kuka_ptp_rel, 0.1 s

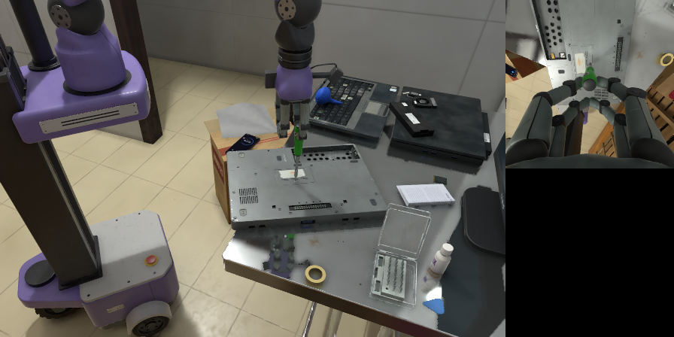R joints 40 37 -12 96 11 48 51, 402 -391 879, 1 1 -100, -32 -95 -1, 13, tips 18 -14 146, 18 15 145, -18 4 145, -18 -5 145. Torso joints 505. Camera 86 -946 1311, 30 71 -64, 92 -39 -1

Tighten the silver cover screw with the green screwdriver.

PTP_REL {A1 -0.16, A2 0.10, A3 -0.07, A4 -0.15, A5 -0.04, A6 0.25, A7 1.42}
GRIP(0.0)
